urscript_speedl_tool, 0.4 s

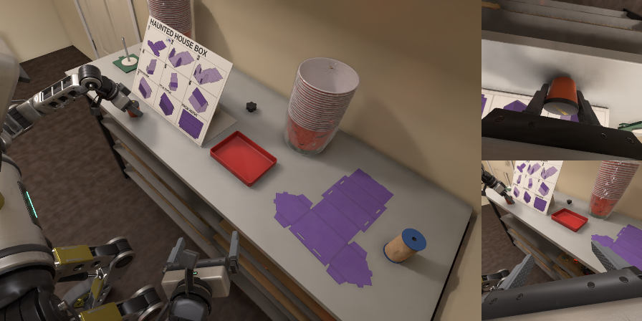R -34 553 217, 10 44 89, 96 -29 3, 110. L -355 697 782, 37 87 33, -67 1 75, 50. Base. Camera 716, 5 78 62, 100 -6 0

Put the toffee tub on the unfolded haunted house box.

speedl(in_tool([0.000, 0.000, 0.000, 0.00, 0.00, 0.00]), a=5) # right
rq_move(0) # right
speedl(in_tool([-0.008, -0.091, -0.138, 0.17, 0.00, 0.29]), a=5) # left
rq_move(151) # left
set_base([0.000, 0.000, 0.000])
